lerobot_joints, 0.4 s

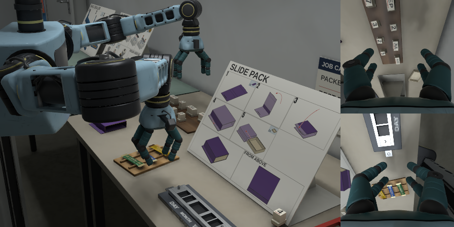R joints 110 54 -109 132 -82 81 59, 348 -156 879, -1 0 -100, -96 -29 1, 40, tips 19 -29 131, 19 28 131, -19 28 131, -19 -28 131. L joints 83 57 -67 85 88 -103 -138, 522 333 944, 2 -8 -100, 97 26 -1, 96, tips 19 56 131, 19 -56 131, -19 -56 131, -19 56 131. Torso joints 603. Base. Camera 268 -1021 1337, 12 92 -37, 99 -13 0
{"right_j1.pos": 110.1, "right_j2.pos": 53.9, "right_j3.pos": -108.6, "right_j4.pos": 132.1, "right_j5.pos": -82.2, "right_j6.pos": 80.7, "right_j7.pos": 58.6, "right_grip.pos": 36, "right_thumb_x.pos": 18.9, "right_thumb_y.pos": -28.6, "right_thumb_z.pos": 131.4, "right_index_x.pos": 18.6, "right_index_y.pos": 27.9, "right_index_z.pos": 131.0, "right_middle_x.pos": -18.6, "right_middle_y.pos": 28.2, "right_middle_z.pos": 131.1, "right_ring_x.pos": -18.6, "right_ring_y.pos": -28.4, "right_ring_z.pos": 131.4, "left_j1.pos": 83.0, "left_j2.pos": 57.3, "left_j3.pos": -67.1, "left_j4.pos": 84.8, "left_j5.pos": 88.3, "left_j6.pos": -103.4, "left_j7.pos": -138.0, "left_grip.pos": 86, "left_thumb_x.pos": 18.6, "left_thumb_y.pos": 56.2, "left_thumb_z.pos": 130.9, "left_index_x.pos": 18.6, "left_index_y.pos": -56.1, "left_index_z.pos": 131.2, "left_middle_x.pos": -18.6, "left_middle_y.pos": -56.0, "left_middle_z.pos": 131.0, "left_ring_x.pos": -18.6, "left_ring_y.pos": 55.9, "left_ring_z.pos": 131.0, "t1.pos": 603.3, "forward.pos": 0.0, "left.pos": 0.0, "turn_left.pos": 0.0}

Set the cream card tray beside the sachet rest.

{"right_j1.pos": 110.3, "right_j2.pos": 54.0, "right_j3.pos": -108.6, "right_j4.pos": 132.5, "right_j5.pos": -82.2, "right_j6.pos": 80.7, "right_j7.pos": 59.0, "right_grip.pos": 36, "right_thumb_x.pos": 18.9, "right_thumb_y.pos": -28.5, "right_thumb_z.pos": 131.4, "right_index_x.pos": 18.6, "right_index_y.pos": 27.8, "right_index_z.pos": 131.1, "right_middle_x.pos": -18.6, "right_middle_y.pos": 28.3, "right_middle_z.pos": 131.1, "right_ring_x.pos": -18.6, "right_ring_y.pos": -28.3, "right_ring_z.pos": 131.5, "left_j1.pos": 82.9, "left_j2.pos": 57.7, "left_j3.pos": -67.0, "left_j4.pos": 85.5, "left_j5.pos": 88.5, "left_j6.pos": -103.4, "left_j7.pos": -137.8, "left_grip.pos": 86, "left_thumb_x.pos": 18.6, "left_thumb_y.pos": 56.0, "left_thumb_z.pos": 130.6, "left_index_x.pos": 18.6, "left_index_y.pos": -55.6, "left_index_z.pos": 130.3, "left_middle_x.pos": -18.6, "left_middle_y.pos": -56.3, "left_middle_z.pos": 130.9, "left_ring_x.pos": -18.6, "left_ring_y.pos": 56.1, "left_ring_z.pos": 130.5, "t1.pos": 603.3, "forward.pos": 47.5, "left.pos": -17.6, "turn_left.pos": -11.0}
